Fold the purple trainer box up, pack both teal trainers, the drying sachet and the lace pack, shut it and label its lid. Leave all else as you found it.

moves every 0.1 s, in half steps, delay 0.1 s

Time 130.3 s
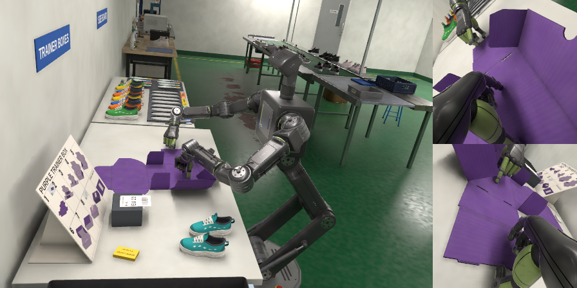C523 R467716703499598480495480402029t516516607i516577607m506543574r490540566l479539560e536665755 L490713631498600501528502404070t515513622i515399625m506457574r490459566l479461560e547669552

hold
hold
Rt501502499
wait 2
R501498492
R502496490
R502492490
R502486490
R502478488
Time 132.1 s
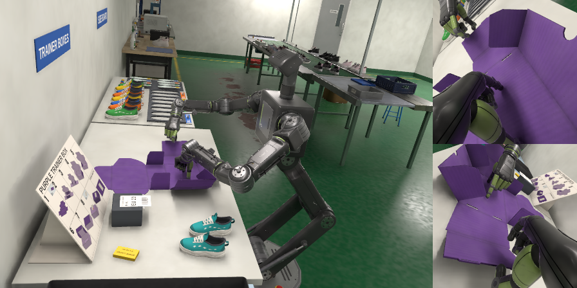C523 R468701698499598479495479402028t516517607i516577607m506543574r490540566l479539560e536661758 L490713631498600501528502404070t515513622i515399625m506457574r490459566l479461560e547669552

R492504525
R487534544t500499500
R489562543t499498500
R493576527e502518490
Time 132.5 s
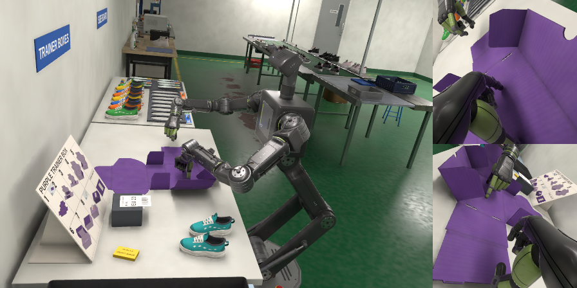C523 R467701701499598479495479402026t517518606i516577607m506543574r490540566l479539560e536661758 L490713631498600501528502404070t515513622i515399625m506457574r490459566l479461560e547669552

R499570508t499499500
R505542485
R507510471
R506482477
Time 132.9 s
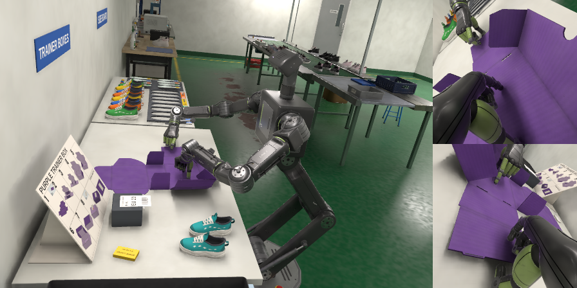C523 R467715703499598479495479402028t516517606i516577607m506543574r490540566l479539560e536665755 L490713631498600501528502404070t515513622i515399625m506457574r490459566l479461560e547669552

R504466487
R503450484
R506442475
R510444463
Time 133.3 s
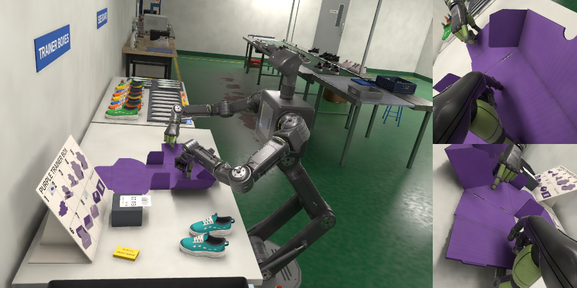C523 R468711700499598479495479402028t516517606i516577607m506543574r490540566l479539560e537664757 L490713631498600501528502404070t515513622i515399625m506457574r490459566l479461560e547669552

R511454459498498500500t500496503i499504503
R510462467488490500500t500495503
R510464475478482498500t499494506i499506507
R511468480474478498500t499493508
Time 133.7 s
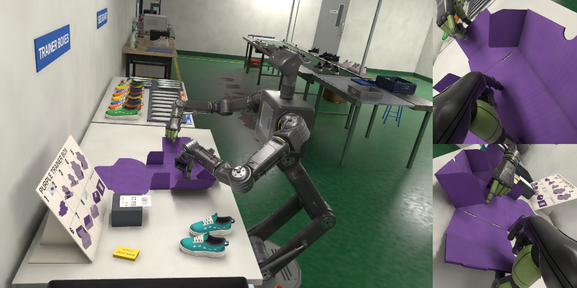C523 R470699692499597475498475403033t516513609i515580610m506543574r490540566l479539560e535662757 L490713631498600501528502404070t515513622i515399625m506457574r490459566l479461560e547669552

R510466477476480498500t498495506i500503504
R511462471486488500500t499498504i500501502e489496492
R510454461494494499500t499501502e490490496
R511450455498498500500t500503501e488490496
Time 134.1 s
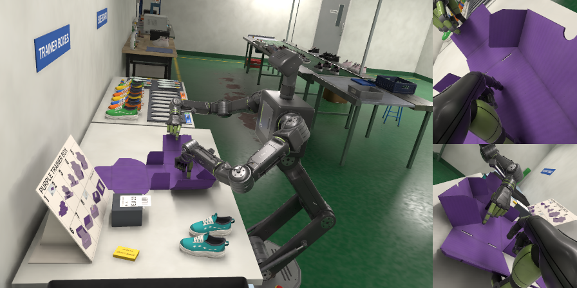C523 R472692688504592461510461409044t514505616i515584616m506543574r490540566l479539560e533663754 L490713631498600501528502404070t515513622i515399625m506457574r490459566l479461560e547669552

R514452450t500505500e489492494
R515456446t501505499
R514462441t501504498
R516468438t501503498
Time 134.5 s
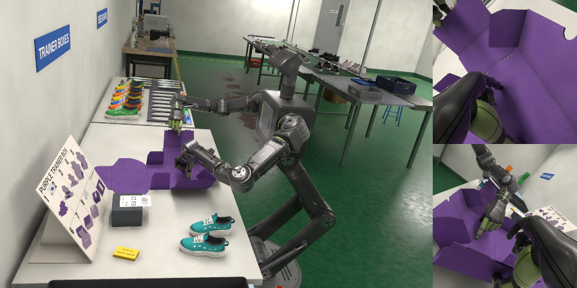C523 R476681677505591460511460409041t513508617i515585617m506543574r490540566l479539560e531661753 L490713631498600501528502404070t515513622i515399625m506457574r490459566l479461560e547669552

R517474436t501503498
R517480436t501502499
R516482440
R510488463t501500500
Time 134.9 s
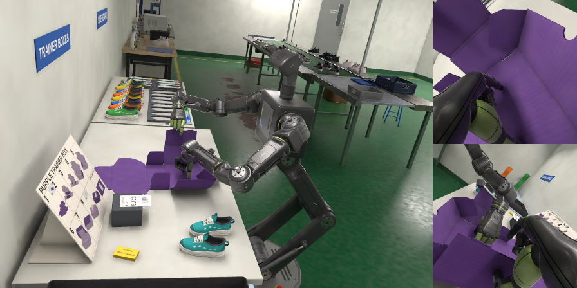C523 R479676665505591460511460409038t514510615i515585617m506543574r490540566l479539560e527661748 L490713631498600501528502404070t515513622i515399625m506457574r490459566l479461560e547669552

hold
hold
Rt501500500
R500500498
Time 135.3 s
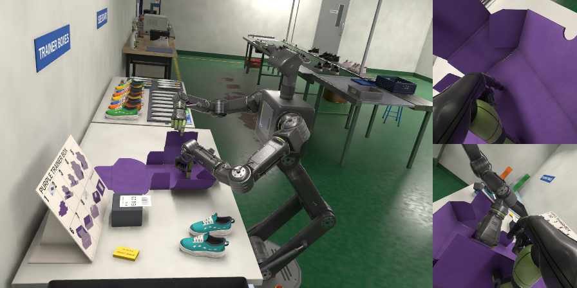C523 R480674659505591460511460409039t515510615i515585617m506543574r490540566l479539560e526661746 L490713631498600501528502404070t515513622i515399625m506457574r490459566l479461560e547669552

hold
hold
hold
hold
Rt500499500
hold
hold
hold
hold
hold
hold
hold
hold
Rt500501500
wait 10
Rt500499500
hold
hold
hold
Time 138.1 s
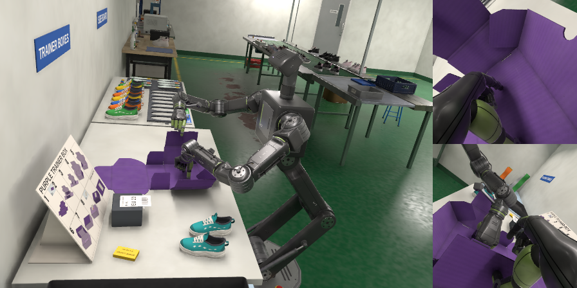C523 R480674659505591460511459409040t515509615i515585617m506543574r490540566l479539560e526661746 L490713631498600501528502404070t515513622i515399625m506457574r490459566l479461560e547669552

hold
hold
Rt500501501
hold
Rt500501500
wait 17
R492468525
R481440552t500501500i500499500e496464522
R467442551506500501500t500505500i501495500m500500499r500500499l500500499
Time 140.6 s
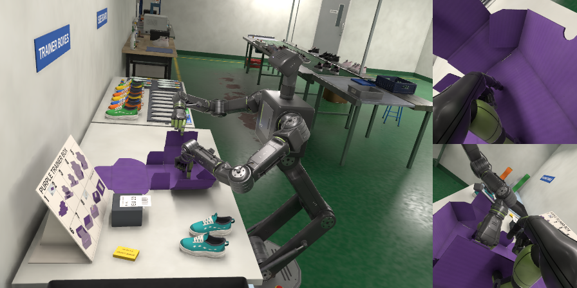C523 R480673659505591460511459409040t515509616i515585617m506543574r490540566l479539560e526660747 L490713631498600501528502404070t515513622i515399625m506457574r490459566l479461560e547669552

R457468529512498502500t500507499i501493499m500500497r500500497l500500498
R440510496518494503500i501494499l501500497
R430552468524494504500t500504499i500496499m500500497r500500497
R428570456528494505500t501499493i500501492m500500503r500500502l500500502
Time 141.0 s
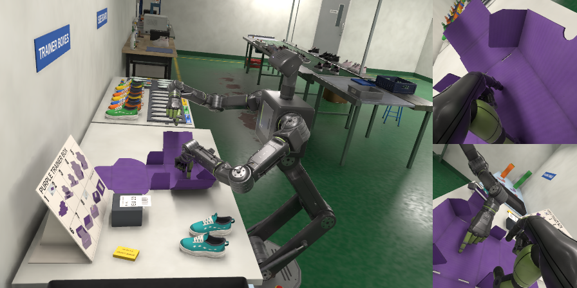C523 R470665668504594467514466407030t515515615i516578616m506544572r490540564l479539558e520653744 L490713631498600501528502404070t515513622i515399625m506457574r490459566l479461560e547669552

R428572458527494507500t501499493
R428570458525494506500t500500494i500501494
R432568460525494506500t500502497i500497498
R448556469519496505500t500503499m500500499
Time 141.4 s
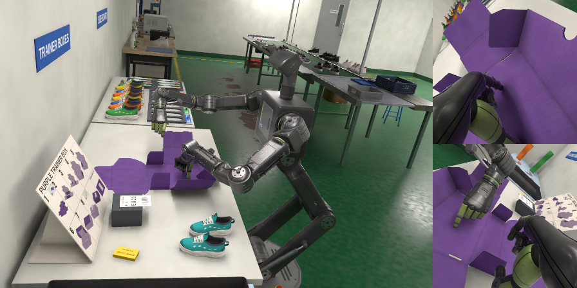C523 R456679661503598483518483403030t516516608i516578608m506543574r490540565l479539559e510650723 L490713631498600501528502404070t515513622i515399625m506457574r490459566l479461560e547669552

R467540478513498504500t501510498i501491498m500500497r500500498l501501498
R476534486510498504500t501502500i500499500m500500501r500500501l501500500
R476532486510498504500m500500501r500500501l500500501
R482538489508498503500t501506501i501492502
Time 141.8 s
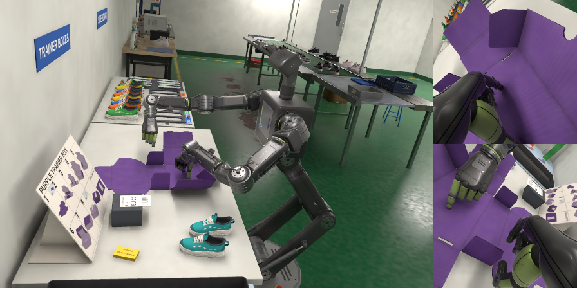C523 R446691655502600496522496402019t516523606i517571606m506543573r490540565l479539558e506644705 L490713631498600501528502404070t515513622i515399625m506457574r490459566l479461560e547669552

R493536493t501509500i501489501e505472424
R500524500t501508500i501493500
R502508500t500503498i500498498m500500499r500500499l500500499
Rt499496500i500498500m500500501r499500500l501500500
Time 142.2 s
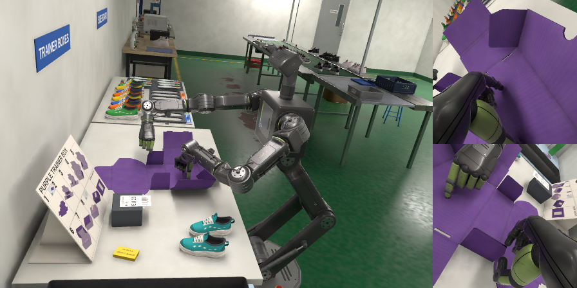C523 R443698654500600499522499403010t518529607i518564608m506543574r490540566l479539560e506639690 L490713631499600501527502404070t515513622i516399625m506457574r490459566l479461560e547669552

Rt500499500m500500501
Rt500502501
hold
Rt501505498i501494497m500500499r501500499l500500499
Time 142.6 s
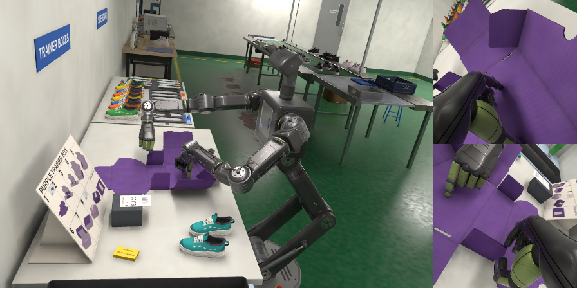C523 R443698654500600499522499403009t517529606i518563608m506543574r490540566l479539560e506639691 L490713631498600501528502404070t515513622i516399625m506457574r490459566l479461560e547669552

Rt500502500i500499500m500501500r501500500l500500499
Ri500501500m500501500l500499500
Rl500500501
hold
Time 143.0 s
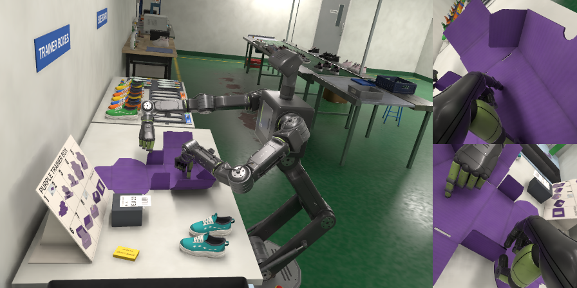C523 R443698654500600499522499403005t517532606i518561608m506544574r490540566l479539559e506639691 L490713631498600501528502404070t515513622i515399625m506457574r490459566l479461560e547669552

Rm500499500
hold
hold
hold
hold
hold
hold
hold
hold
hold
hold
hold
hold
Li501510502
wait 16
Li502510503
hold
hold
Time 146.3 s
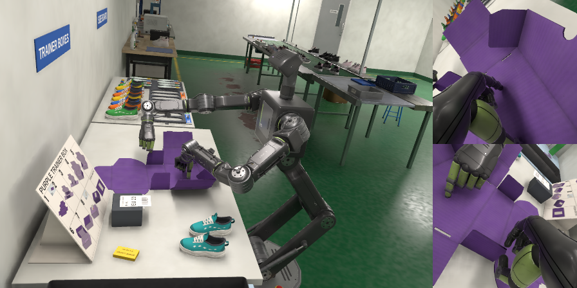C523 R443698654500600499522499403005t517532607i518562607m506543574r490540566l479539560e506639691 L490713631499600501527502404070t515513622i515399625m506457574r490459566l479461560e547669552

Li502509502
Li502508502
Li502507502
hold
Li502506501
hold
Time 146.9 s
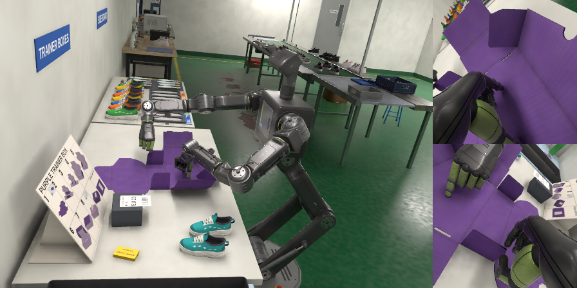C523 R443698654500600499522499403005t517532607i518562607m506543574r490540566l479539560e506639691 L490713631499600501527501404070t515513622i515399625m506457574r490459566l479461560e547669552

Li502505501
hold
hold
Li502506502
Li502507502
Li502508502
hold
hold
Li502508502
Li502509502
hold
hold
Li502510502
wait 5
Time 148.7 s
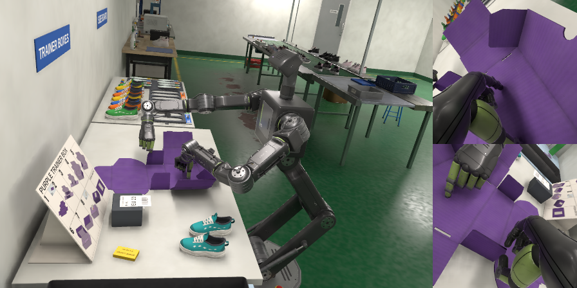C523 R443698654500600499522499403005t517532607i518562607m506543574r490540566l479539560e506639691 L490713631499600501528502404070t515513622i516399625m506457574r490459566l479461560e547669552

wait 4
Li501510503
hold
Li501510502
hold
Li502508502
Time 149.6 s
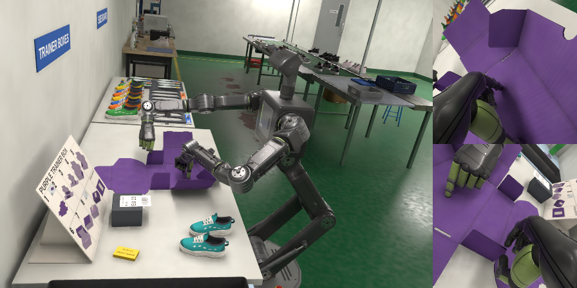C523 R443698654500600499522499403005t517532607i518562607m506543574r490540566l479539560e506639691 L490713631499600501527501404070t515513622i515399625m506457574r490459566l479461560e547669552

hold
Li502509502
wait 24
Li501510502
hold
hold
hold
hold
hold
hold
hold
hold
Li502510502
hold
hold
R496506499501500506500t500498500i499502501e501528543
R498514500498500512500t501500500i500500501e504554586
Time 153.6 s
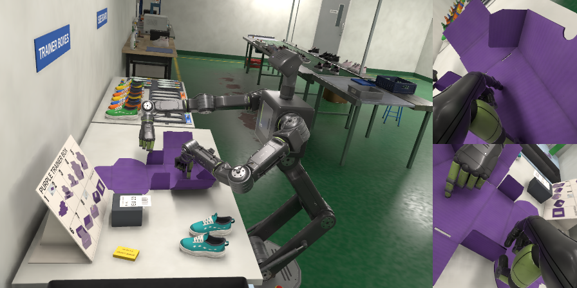C523 R443698654500600499522499403005t517532607i518562607m506543574r490540566l479539560e506639691 L490713631499600501527502404070t515513622i515399625m506457574r490459566l479461560e547669552

R506518501496500513500e508554584
R506516501495500515500t500501500i500499500
R502508498496500512500
R502504498
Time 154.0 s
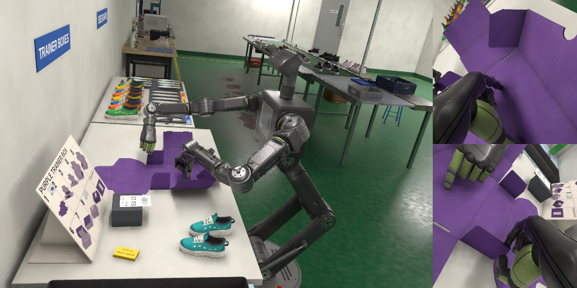C523 R443701654492600498522500403006t518532607i518562608m506543574r490540566l479539560e507650707 L490713631498600501527502404070t515513622i515399625m506457574r490459566l479461560e547669552

R500500498
Rt500503500i501496500
Rt500504500i501494500
Ri501494500
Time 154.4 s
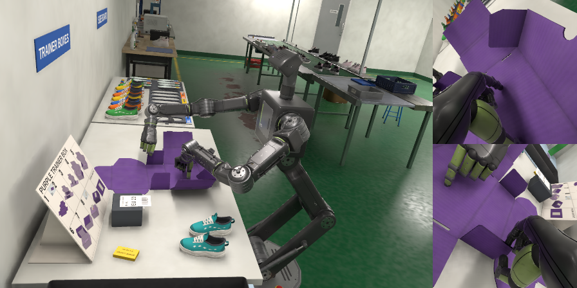C523 R443702654488599497522500403004t517533607i518561608m506543574r490540566l479539560e507651708 L490713631499600501527502404070t515513622i515399625m506457574r490459566l479461560e547669552

Rt500503500i500494500
Ri500494499
hold
Rt500500499i500499499
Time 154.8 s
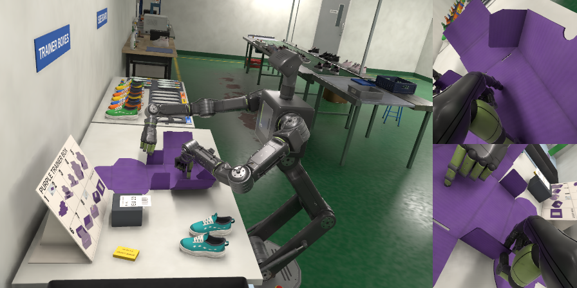C523 R443702654488599497522500403000t518537607i519554609m506543574r490540566l479539560e507651708 L490713631499600501527502404070t515513622i515399625m506457574r490459566l479461560e547669552

Rt501504496i501495496m500500499r500500499l500500499
R502498500t502511492i503488492m500500497r500500497l501500497
R512488502499500504500t502517489i504483488m500500497
R527476509499500506500m500500497r500500497l501500497
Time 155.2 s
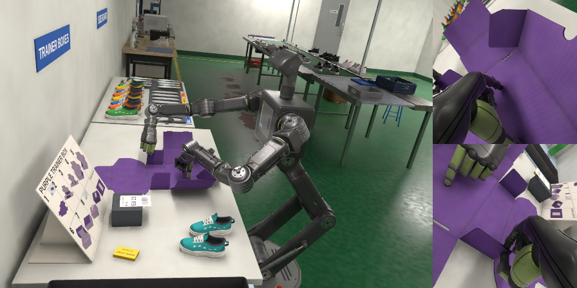C523 R443702654488599497522500403000t518537606i519552607m506543573r490540565l479539559e507651708 L490713631499600501527502404070t515513622i515399625m506457574r490459566l479461560e547669552

R538474512499500508500t502518489i504483487m500500497r500500497
R544476513499502508500m500500497l500500498
R548482514497500508500m500500497r499500497l500500498
R551486512497500506500 Li499510502
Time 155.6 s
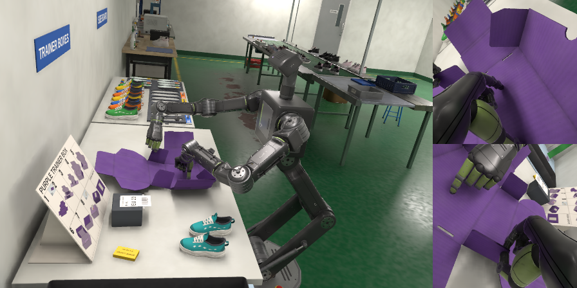C523 R448698655483598496522500403000t518538606i519552608m507543569r491540561l479539556e511655722 L490713631499600501527502404070t515513622i517399625m506457574r490459566l479461560e547669552

R553494513499500506500m500500497r500501497l500501498
R553502513499500506500e525508555
R552510515499500506500 Li499510502
R552518515499500506500m500501498r499501498l500501498 Li498510502
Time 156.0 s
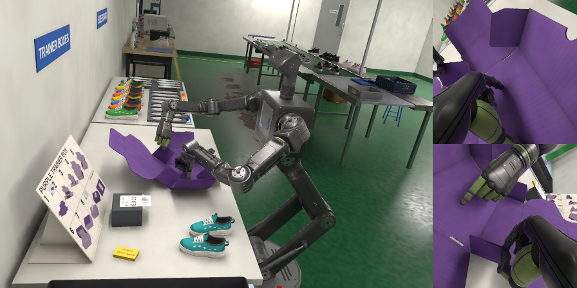C523 R459694658475597494522499402000t517538606i519552608m507543565r490541558l479540553e516657734 L490713631499600501527502404070t515513622i517399625m506457574r490459566l479461560e547669552

R551526512499498506500
R549532512499498504500
R544540513499500504500i504482487m500501499r500502499l500501499
R537544512499500506500
